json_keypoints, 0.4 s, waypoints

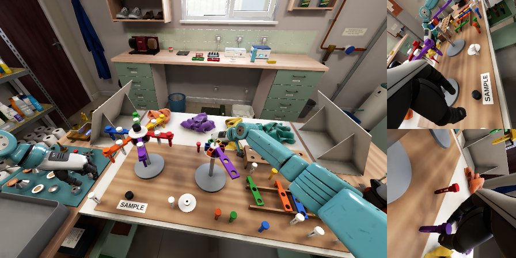R 660 -50 82, 41 -10 -91, 23 97 0, 10, tips 15 29 124, 15 65 125, 6 44 74. L 327 394 198, 0 -1 -100, -54 84 -1, 18, tips 15 -24 124, 15 -70 125, 6 -44 74. Base. Head 8 41. Camera 132 12 631, 75 10 -65, 14 -99 0
{"right": {"points": [610.6, -37.8, 190.6, 656.5, -64.4, 81.9, 663.6, -34.9, 81.9], "thumb": [15.4, 29.1, 124.2], "index": [15.2, 64.9, 125.1], "middle": [6.5, 43.9, 73.9]}, "left": {"points": [326.7, 394.9, 318.2, 316.7, 409.7, 198.1, 337.1, 378.0, 198.4], "thumb": [15.0, -24.1, 124.4], "index": [15.5, -69.7, 125.2], "middle": [6.0, -43.6, 74.4]}, "base": [0.0, 0.0, 0.000], "head": [0.139, 0.712]}

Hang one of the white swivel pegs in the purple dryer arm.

{"right": {"points": [610.0, -37.7, 201.3, 657.1, -59.4, 92.7, 661.8, -39.9, 92.6], "thumb": [15.7, 34.1, 123.4], "index": [16.1, 59.7, 124.5], "middle": [6.5, 43.9, 71.9]}, "left": {"points": [323.8, 433.7, 238.4, 313.0, 448.4, 118.3, 335.0, 417.7, 118.5], "thumb": [15.1, -24.3, 124.5], "index": [15.3, -69.2, 125.3], "middle": [6.4, -43.6, 74.4]}, "base": [-0.1, -0.1, 0.000]}
